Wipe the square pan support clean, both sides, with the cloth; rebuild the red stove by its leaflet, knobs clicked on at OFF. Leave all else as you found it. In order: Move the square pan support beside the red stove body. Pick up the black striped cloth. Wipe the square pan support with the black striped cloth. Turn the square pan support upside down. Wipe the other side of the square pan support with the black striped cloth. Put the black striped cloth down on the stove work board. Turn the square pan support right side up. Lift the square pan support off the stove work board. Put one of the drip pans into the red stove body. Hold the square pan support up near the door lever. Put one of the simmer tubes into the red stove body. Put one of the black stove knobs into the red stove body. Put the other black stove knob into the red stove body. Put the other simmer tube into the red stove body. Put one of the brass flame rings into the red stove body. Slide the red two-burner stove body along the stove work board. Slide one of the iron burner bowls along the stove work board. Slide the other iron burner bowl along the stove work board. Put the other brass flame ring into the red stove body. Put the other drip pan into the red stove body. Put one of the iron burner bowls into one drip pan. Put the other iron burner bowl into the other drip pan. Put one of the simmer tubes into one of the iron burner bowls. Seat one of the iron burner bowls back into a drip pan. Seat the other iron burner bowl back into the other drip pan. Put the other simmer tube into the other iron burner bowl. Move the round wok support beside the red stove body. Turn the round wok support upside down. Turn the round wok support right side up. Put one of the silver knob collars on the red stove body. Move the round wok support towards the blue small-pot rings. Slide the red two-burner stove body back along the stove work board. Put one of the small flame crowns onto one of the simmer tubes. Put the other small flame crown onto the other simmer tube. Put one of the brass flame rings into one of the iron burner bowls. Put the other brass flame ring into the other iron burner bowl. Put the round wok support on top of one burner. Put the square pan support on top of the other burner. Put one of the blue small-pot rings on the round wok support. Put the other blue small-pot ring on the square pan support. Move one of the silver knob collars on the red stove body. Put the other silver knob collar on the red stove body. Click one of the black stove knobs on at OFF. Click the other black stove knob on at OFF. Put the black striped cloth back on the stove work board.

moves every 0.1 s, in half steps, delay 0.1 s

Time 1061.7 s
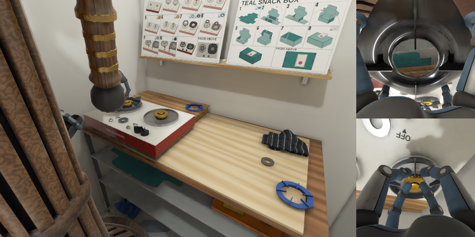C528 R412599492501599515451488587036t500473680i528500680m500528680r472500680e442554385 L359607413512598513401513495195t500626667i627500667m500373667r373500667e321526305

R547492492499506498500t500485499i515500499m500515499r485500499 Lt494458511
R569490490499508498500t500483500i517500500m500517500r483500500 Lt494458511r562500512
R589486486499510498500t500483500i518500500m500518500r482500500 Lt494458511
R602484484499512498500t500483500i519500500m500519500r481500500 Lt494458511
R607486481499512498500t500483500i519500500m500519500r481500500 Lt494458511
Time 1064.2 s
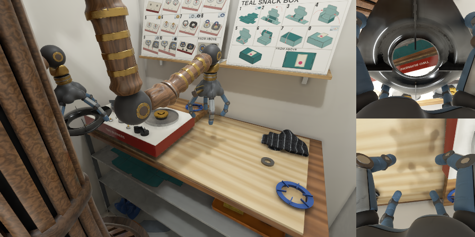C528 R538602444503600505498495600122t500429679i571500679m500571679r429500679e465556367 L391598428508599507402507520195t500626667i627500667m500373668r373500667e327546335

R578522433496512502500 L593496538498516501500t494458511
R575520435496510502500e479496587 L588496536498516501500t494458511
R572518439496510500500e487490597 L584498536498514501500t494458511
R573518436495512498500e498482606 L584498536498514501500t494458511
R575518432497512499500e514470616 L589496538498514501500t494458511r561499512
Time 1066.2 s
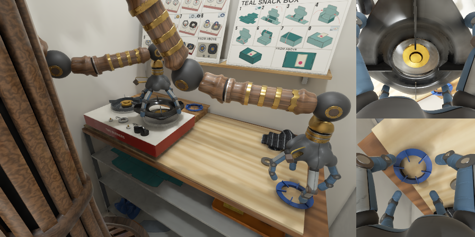C528 R602624357499600501532500595122t500429679i571500679m500571679r429500679e505540396 L474601467499600500417499556195t500626667i627500667m500373667r373500667e376537430

R502516490e511494499 L501498502t494458511
R499508498 Lt494458511
R498502501 Lt494458511
Lt494458511
Lt494458511
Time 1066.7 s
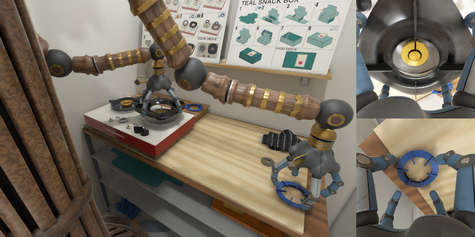C528 R603628355500600501532499595122t500429679i571500679m500571679r429500679e508539395 L475602468500600500418500557195t500626667i627500667m500373667r373500667e377536431

Lt494458511
Lt494458511
Lt494458511
R496496500 L496494497t494458511
Lt494458511i433498513
L496496497t494458511
Lt494458511r561500512
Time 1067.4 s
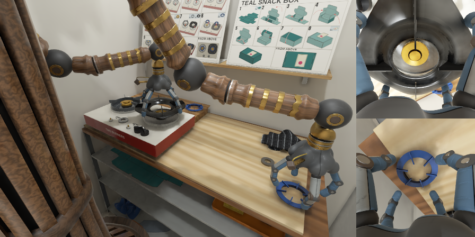C528 R602628355500600500532500595122t500429679i571500679m500571679r429500679e507539395 L474601468500600500418500557195t500626667i627500667m500373667r373500667e377536431

Lt494458511i433499513
R496498497 Lt494458511
R495498498499498498500 L496500497t494458511r562499512
R493502499499496498500 L496506497t494458511
R494506501500494500500 L496514497t494458511r561499512
R492508502500492500500 L497520499t494458511
R491512500500492500500 L497524499t494458511
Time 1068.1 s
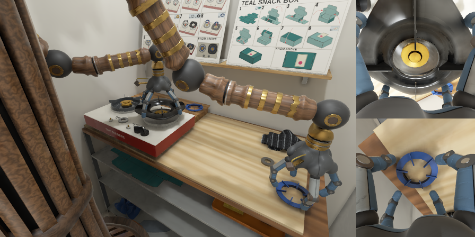C528 R602629355501600500530500596122t500429679i571500679m500571679r429500679e506540395 L474603468500600500418500557195t500626667i627500667m500373667r373500667e376537430

R493514499500494500500 L497524499t494458511r562499512
R495516498500496500500 L498522496t494458511
R496516497 L498520496t494458511
R496514497 L497516499t494458511r561499512
R497510499 L497512499t494458511
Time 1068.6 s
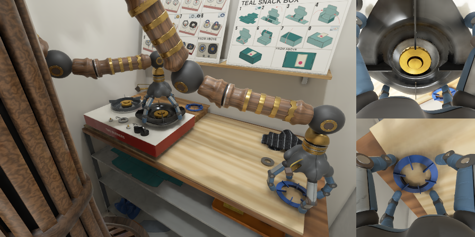C528 R601633356500600500525500597122t500429679i571500679m500571679r429500679e505541393 L474611468500600500418500557195t500626667i627500667m500373667r373500667e377537430

R497506499 L497508499t494458511
R497502499 L496506497t494458511r562499512
L496504497t494458511
L496506497t494458511
Lt494458511
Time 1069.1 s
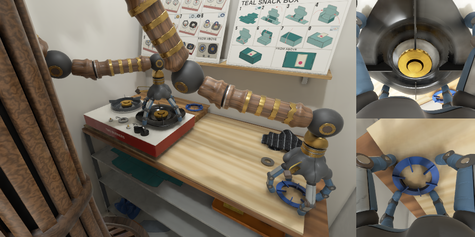C528 R600635355500600500525500597122t500429679i571500679m500571679r429500679e506541393 L474613468500600500418500557195t500626667i627500667m500373667r373500667e377537429

Lt494458511
Lt494458511
Lt494458511
Rt500503500i497500500m500497500r503500500 L496504497t493461511i438499514m501560513r547500513
Rt500505500i495500500m500495500r505500500 L496502497t493468510i448499514m501550514r537500512
Rt500505500r505500500 L496500497500500500500t494475509i456499514m500540513r527499510
Rt500505500i495500500m500495500r505500500 L496498497t495482507i465499512m500529511r518499507
Rt500505500i495500500m500499500r505500500 Lt496488505i478500509m500519508r511499505
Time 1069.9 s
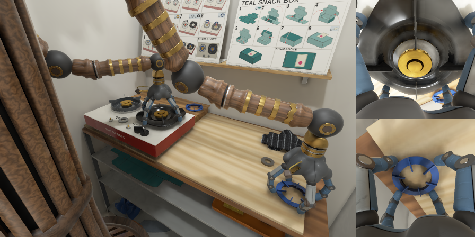C528 R601635356500600500525500597114t500434679i567500679m500567679r433500679e506541393 L474613468500600500418500557195t500627667i626500668m498373667r371501666e377537429

Rt500499500i499500500r499500500 Lt499496502i494500503m501505503r504500502
Rt500504499i494500499m500493499r506500499 Lt500500501i501500499m501500500r501500501
Rt500509498i487500498m500485498r513500498 Lt500501499i502500498m501499499r500500501
Rt500513498i482500497m500481497r519500497 Lt500501499i502500499m501499499r499500500
Lt500502498i502500499m501498499r498500499
Lt500507494i507500497m501493497r494500497
Lt500509491i508500496m501491496r493499496
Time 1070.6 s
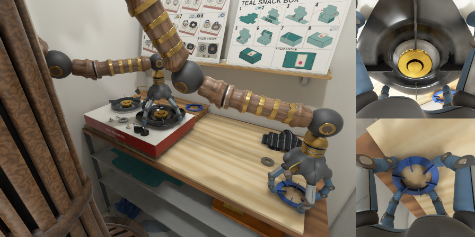C528 R601635356500600500525500597110t500435679i565500679m500565679r435500679e505541393 L474613468500600500418500557195t500630665i629500666m499370665r369501665e377537429

Rm499482497 Lt500506494m501494497
Lt500502499i504500498
hold
R497492499 Lt500499501
R497484499 L497496499
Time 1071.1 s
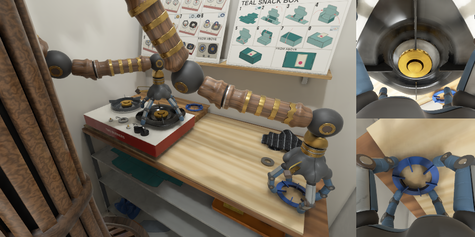C528 R600635356500600500525500597110t500436679i565500679m500565679r435500679e505541393 L474613468500600500418500557195t500638658i639500661m500361662r363500662e377537429

R495472507 L497486499
R489462517500498500500 L497472499
R481458537500496500500e476504523 L497456499
R472458555500494500500 L497450499
R462460575500492500500 L498456496
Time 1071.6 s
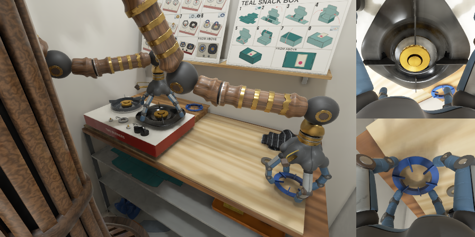C528 R598627362501600500523500597110t500436679i565500679m500565679r435500679e501543396 L474606468500600500418500557195t500637659i639500661m500361662r363500662e376537430

R457466587501492502500 L495470496t500497503i495500502m500504502r504500502
R453468593501492502500e447512520 L487484491500498500500t500491508i489500505m500511505r510500505
R453468593501492502500e449510519 L472492485501496497500t500488510i487500508m500513507r513500508
R453468596501490502500e454510515 L451494475501494497500t500490508i487500508m500512507r512500508
R452468594502490504500e457506513 L434492467501490497500t500491507i488500508m500511508r512500508
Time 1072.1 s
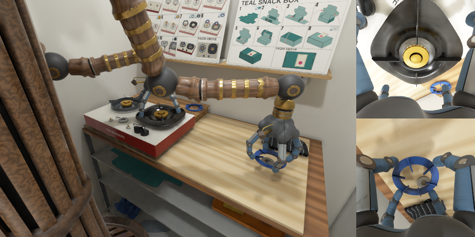C528 R587618386501600499515501599110t500436679i565500679m500565679r435500679e484547401 L471601466502600501417501555195t500627667i627500668m500373667r373500668e373539429

R452466594504492503500e462504513 L417492457502488495500t500491506i488500508m500512508r513500508
R451468593503492501500e463504512 L406492452502486495500t500491506i489500507m500511507r512500507
R447470590501490502500 L400492450502484495500t500492506i489500505m500512506r511500505
R441470586503490501500 L400490450503484496500t500493505i488500503m500511504r511500503
R434472581503490501500 L401492447503486496500t500492503i490500501m500511502r510500501
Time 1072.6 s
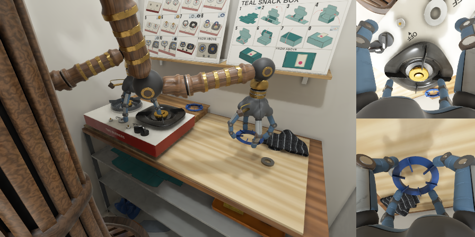C528 R574609412501600500507500600110t500436679i565500679m500565679r435500679e471550402 L447598455508600503410506544195t500614677i610500678m500390678r391500678e354552408

R426474576503490501500 L401492447503486496500t500491501i489500500m500511500r512500500
R422474576504490500500e467516445 L402492449503484496500t500491500i488500500m500511500r511500500
R420474572504488500500 L401492452503484496500t500493500i488500500m500511500r511500500
R419474570504488500500 L400496454501482497500t500491500i488500500m500511500r511500500
R418474573504490500500 L398500458500480500500t500491500i488500500m500511500r511500500
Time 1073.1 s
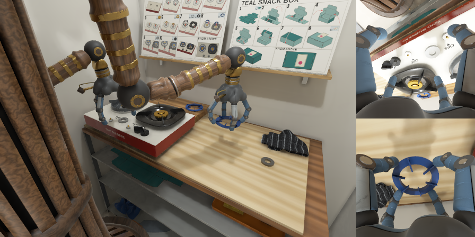C528 R554602433503600502497498600110t500436679i565500679m500565679r435500679e461554389 L421596442513599506405510531172t500600679i591500679m500408679r409500679e340556373

R418476573504490500500 L396502463501478502500t500491499i488500500m500511500r511500500
R417476571503488501500i484501497m499482497 L394502464501478502500t500491499i488500500m500511500r511500500
R418476569503488501500 L394504464501478502500t500491500i488500500m500511500r512500500
R416478568504490500500 L395504466501476502500t500490500i495500500m500511500r505500500
R413482562504490500500 L395504466499476503500t500490500i496500500m500505500r505500500
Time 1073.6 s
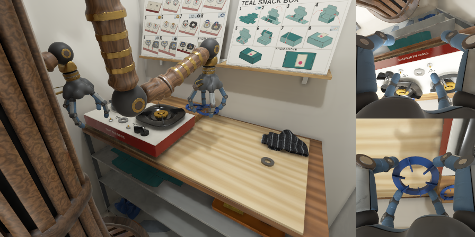C528 R533596453504600504487496599110t500436679i564500678m500565679r435500679e460556379 L393596432512599509401511511140t500584679i572500679m500425679r426500679e331550342

R407488556503490501500 L398504467499478503500t500490500m500504500r503500500
R402494550503490501500 L409504470501480502500t500491500r503500500e494462427
R399496545502490499500 L425502476501482502500t500499500i493500500m500507500r507500500e499466442
R398498543502490499500 L448502482501488502500t500499500i499500500m500501500r501500500e499476462
R398500543501490502500 L468500490501494502500t500497500i497500500m500503500r503500500e499486480
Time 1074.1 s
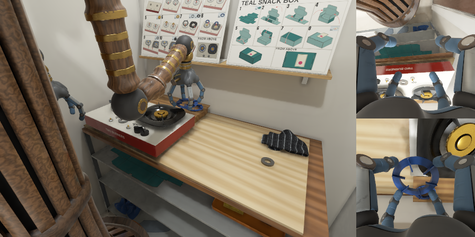C528 R507593467505600506478495597110t500436679i564500678m500565679r435500679e461556374 L369596425510599511401511492121t500573679i568500679m500432679r432500679e328539321

R398500543501490502500 L484502495t500497500i502500500m500498500r498500500
R398500543501490502500 L495500498
R398500543501490502500
R398500543501490502500
R398498543501490502500
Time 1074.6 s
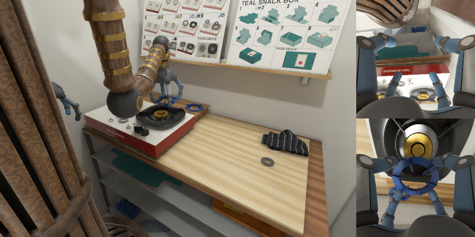C528 R479594480504600507469495595110t500436679i564500678m500565679r435500679e457556377 L366597425509599511401510491119t500570679i569500679m500431679r431500679e328537318

R400500542498488501500e447492536
R400502542498488501500e434488543
R398504541496490502500e431486542
R398502541496490502500e435484544
R400500542496490502500e439480543
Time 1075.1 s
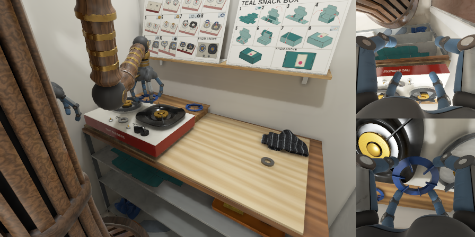C528 R452595492503600505460497592110t500436679i564500678m500565679r435500679e442554388 L366597425509599511401510491119t500570679i569500679m500431679r431500679e328537318

R402502541496490502500e440478542
R406504539497490504500e444476540
R413504536499492503500
R424504532498494501500
R439504525498496501500r517502497
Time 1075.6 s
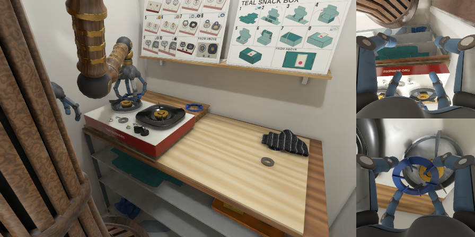C528 R426597503501600501452499588110t500436679i564500678m500565679r435500679e426548399 L366597425509599511401510491119t500570679i569500679m500431679r431500679e328537318

R454504519
R471502510
R485500506501500502500
R496500500
hold
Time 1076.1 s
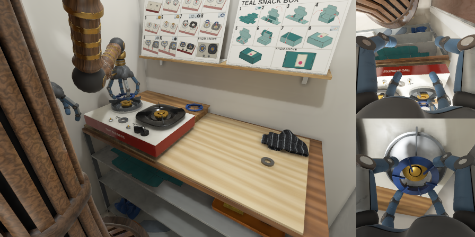C528 R416598507500600500451500587110t500436679i564500678m500566679r435501679e420544404 L366597425509599511401510491119t500570679i569500679m500431679r431500679e328537318

hold
hold
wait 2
R504500498r517500497 L505500497
hold
R503498496
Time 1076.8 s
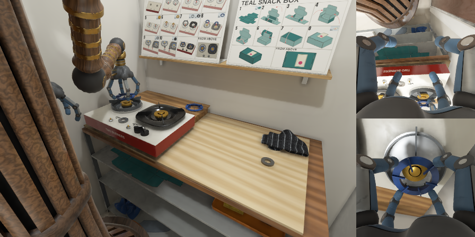C528 R417598507500600501451500587110t500436679i564500678m500566679r435501679e420544404 L366597425509599511401510491119t500570679i569500679m500431679r431500679e328537318

hold
hold
R501504497
R500510496498500501500
R500516496
R501518497
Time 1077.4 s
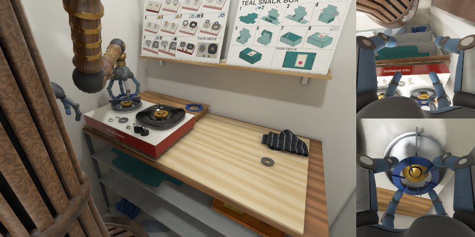C528 R417600507500600500451500587110t500436679i564500678m500565679r435500679e421544404 L367597425509599511401510491119t500570679i569500679m500431679r431500679e328537318

R503514496
R501508497
R501502497 L501500497
hold
hold
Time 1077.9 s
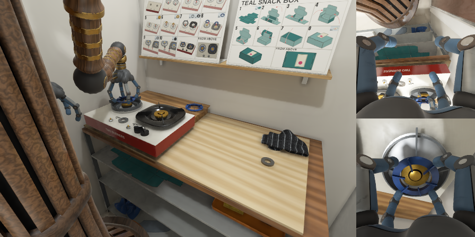C528 R417603507500600500451500587110t500436679i564500678m500565679r435500679e421545404 L367597425509599511401510491119t500570679i569500679m500431679r431500679e328537318

hold
hold
R501500497
R501502497
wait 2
R502502499t500508499i488500498m500486498r513501498
Rt500503500i496500500m500495500r504500500
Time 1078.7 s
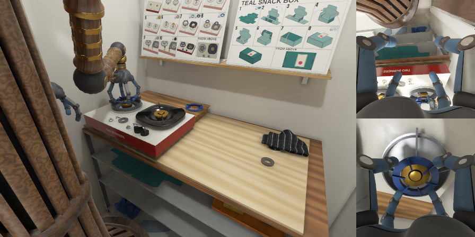C528 R417603507500600500451500587110t500436679i564500678m500566679r435500678e421545404 L367597425509599511401510491119t500570679i569500679m500431679r431500679e328537318

Rt500499500i501500500m500501500r499500500
R501500497t500499500i501500500m500501500r499500500
Rt500499500i501500500m500502500r498501500
Rt500498500i502500500m500502500r498501500
Rt500495500i505500500m500505500r495501500
Rr494501500
Ri503500500m500502500
Rr496501501
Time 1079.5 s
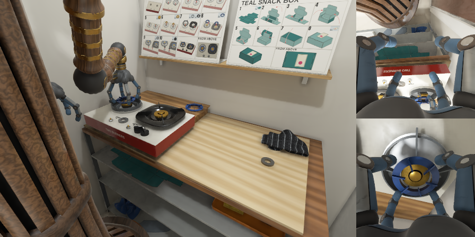C528 R417604507500600500451500587122t500430679i570500679m500571679r429500678e421545404 L367597425509599511401510491119t500570679i569500679m500431679r431500679e328537318

R502496499
R502486499
R501474497
R501470497r502500500e488494504
R504470498r503500500
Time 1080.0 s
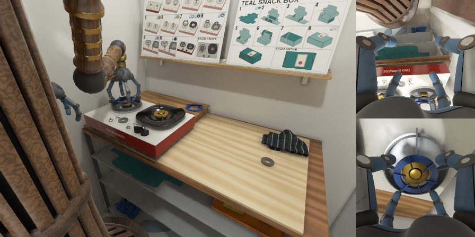C528 R417600507500600500451500587123t500429679i571500679m500572679r425500679e421544404 L367597425509599511401510491119t500570679i569500679m500431679r431500679e328537318

R512480496499498498500
R527492495500496496500
R553496493502496495500
R574494491501494493500
R593494488500490491500
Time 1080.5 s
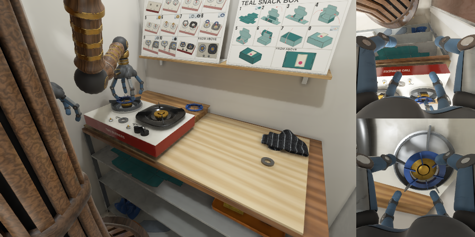C528 R425597506503600500449501586123t500429679i571500679m500572679r428500679e422545404 L366597425509599511401510491119t500570679i569500679m500431679r431500679e328537318

R605492489502488490500
R611494488501488488500e532512493
R611492488503490487500e529510494
R611492488503490487500
R609494489500488487500
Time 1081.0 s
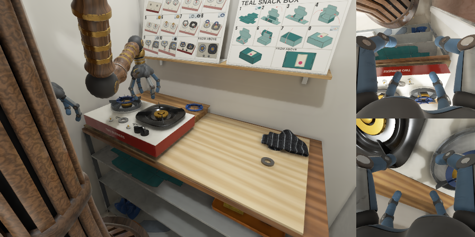C528 R454595503513599502440506580123t500429679i571500679m500572679r428500679e432548402 L367597425509599511401510491119t500570679i569500679m500431679r431500679e328537318

R608498487497488486500
R608502487497488486500
R608504487496488484500
R609508485494488483500e519500506
R607510486494488483500e515500508
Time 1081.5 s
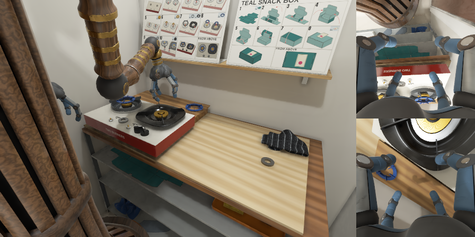C528 R484595501525597501433516572123t500429679i571500679m500572679r428500679e440550401 L367597425509599511401510491119t500570679i569500679m500431679r431500679e328537318

R607510486494488483500
R607510486494490483500
R605512487494490483500
R600514489494490485500
R590518492495492487500
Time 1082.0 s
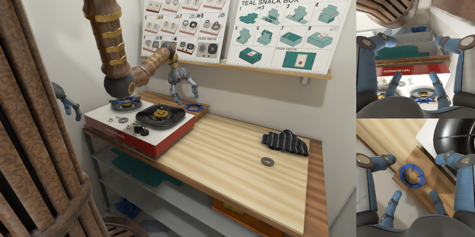C528 R514598497538592497428531563123t500429679i571500679m500572679r428500679e446550404 L367597425509599511401510491119t500570679i569500679m500431679r431500679e328537318

R578524498497494490500
R566528502499496494500
R552528505e507490523
R540526504
R527518504
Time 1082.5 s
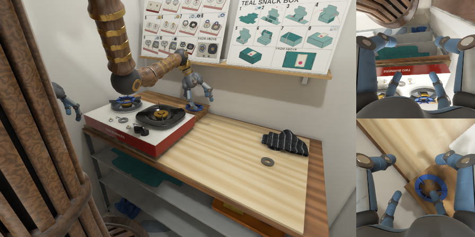C528 R533606497543590496428537559123t500429679i571500679m500572679r428500679e450548409 L367597425509599511401510491119t500570679i569500679m500431679r431500679e328537318

R514512502
R505504502
hold
hold
hold
hold
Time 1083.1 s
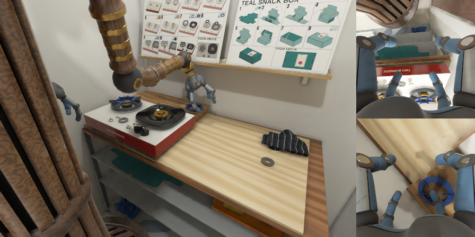C528 R537608498543590497428537559123t500429679i571500679m500572679r428500679e452547411 L367597425509599511401510491119t500570679i569500679m500431679r431500679e328537318

hold
R496498497
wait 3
R499502498
R499508498
R499516498
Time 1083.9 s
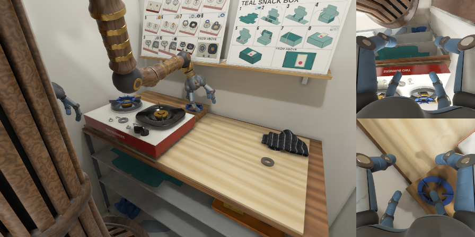C528 R536608498543590497428537559123t500429679i571500679m500572679r428500679e451547411 L367597425509599511401510491119t500570679i569500679m500431679r431500679e328537318

R501520497
R501516497
R501510497
R503504492
R505500484
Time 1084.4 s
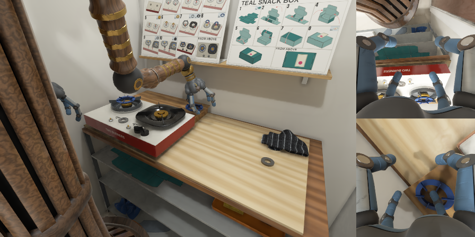C528 R537613498543590497428537559123t500429679i571500679m500572679r428500679e452547411 L367597425509599511401510491119t500570679i569500679m500431679r431500679e328537318

R510498472
R515498463
R512498458
R507498456
R501498454
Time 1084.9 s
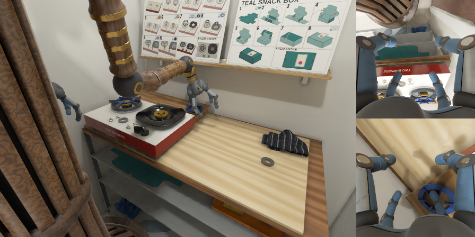C528 R540613490543590497428537559123t500429679i571500679m500572679r428500679e453550404 L367597425509599511401510491119t500570679i569500679m500431679r431500679e328537318

R496498453
R491500455
R488500459
R488500468
R491498478
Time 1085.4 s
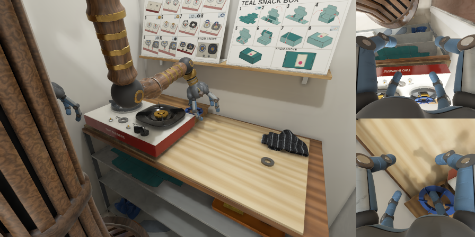C528 R538613479543590497428536559123t500429679i571500679m499572679r428500679e456554390 L367597425509599511401510491119t500570679i569500679m500431679r431500679e328537318

R495498496
R500494509
R500480513m502500499
R501466511
R499464507m499500500
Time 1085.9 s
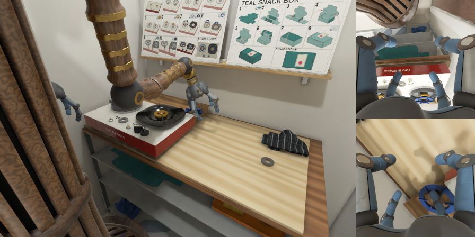C528 R538612478543590497428537559123t500429679i571500679m500571679r428500679e456554390 L367597425509599511401510491119t500570679i569500679m500431679r431500679e328537318

R498472501
R496484500501504502500
R493494504503510505500
R488500508506516508500e489494526
R481500512510524511500
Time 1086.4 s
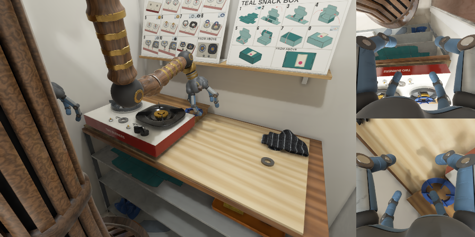C528 R537606479541591496429535562123t500429679i571500679m500571679r428500679e455553393 L367597424509599511401510491119t500570679i569500679m500431679r431500679e328537318

R472500516513530516500
R472500516514536518500
R473500518514538520500
R476502519513540520500
R480506519512540519500
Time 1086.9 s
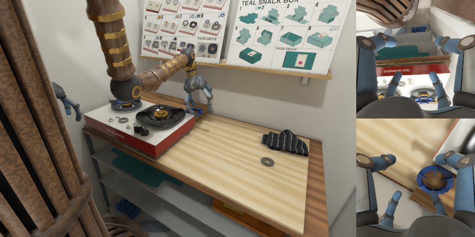C528 R530607484527596497447517583123t500429679i571500679m500571679r428500679e452551401 L367597425509599511401510491119t500570679i569500679m500431679r431500679e328537318

R485508519512540519500
R489510519509540518500e490482546
R493512517509538518500e492480547
R494512514508534516500
R497510511506528512500
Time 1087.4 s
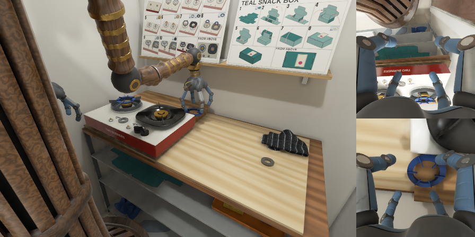C528 R526610490509600500481501598123t500429679i571500679m500571679r428500679e450547413 L367597425509599511401510491119t500570679i569500679m500431679r431500679e328537318

R499506507505520509500
R499502503503512505500
hold
R497498499
R499498498500500500500
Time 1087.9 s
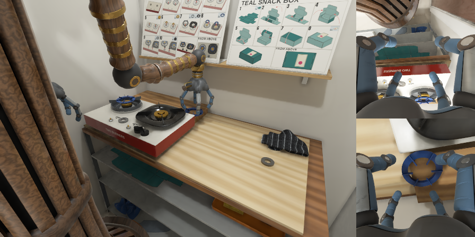C528 R526612492502600503498497600123t500429679i571500679m500571679r428500679e450544417 L367597425509599511401510491119t500570679i569500679m500431679r431500679e328537318

hold
R497498499
R495502503500496500500
R494504505500492500500
R488506508502488499500
R484508513501484497500
